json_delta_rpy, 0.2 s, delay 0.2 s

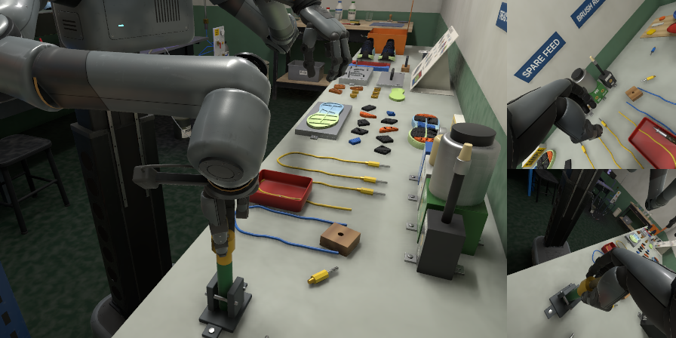R 563 -226 148, 2 -2 -100, -69 73 -2, 26, tips 17 25 123, 25 68 124, 6 68 124, -14 43 56. L 470 185 305, 0 0 -100, -100 0 0, 34, tips 17 -22 123, 26 -72 124, 6 -72 124, -13 -40 67. Base. Camera 881 -530 487, -57 68 -46, 76 65 0

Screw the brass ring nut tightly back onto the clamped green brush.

{"right": {"position": {"x": -0.5, "y": 0.5, "z": -1.9}, "grip": 0.12}, "left": {"grip": 0.36}}
